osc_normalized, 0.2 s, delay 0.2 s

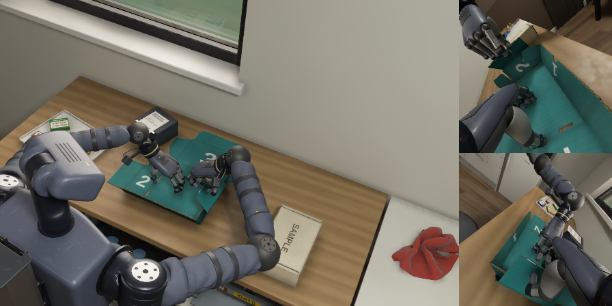R 551 -72 884, 0 0 -100, -7 100 0, 16, tips 17 24 106, 18 66 108, 6 43 74, -10 40 66, -21 39 59. L 560 80 796, 2 -1 -100, -14 99 -1, 74, tips 8 -2 124, 19 -91 125, 3 -90 125, -12 -84 122, -28 -87 110. Base. Camera -410 -649 2160, 64 33 -70, 52 -85 8

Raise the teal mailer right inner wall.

[-0.003, -0.014, 0.015, 0.000, 0.000, 0.000, 0.64, 0.000, -0.021, 0.001, -0.002, 0.012, -0.006, 0.000, 0.000, 0.000, 0.000, 0.000, 0.000, 0.000, 0.000, 0.000, 0.000, 0.000, 0.000, 0.000, 0.000, 0.000, -0.22, 0.000, 0.000, 0.000, 0.000, 0.000, 0.000, 0.000, 0.000, 0.000, 0.000, 0.000, 0.000, 0.000, 0.000, 0.000, 0.000, 0.000, 0.000]
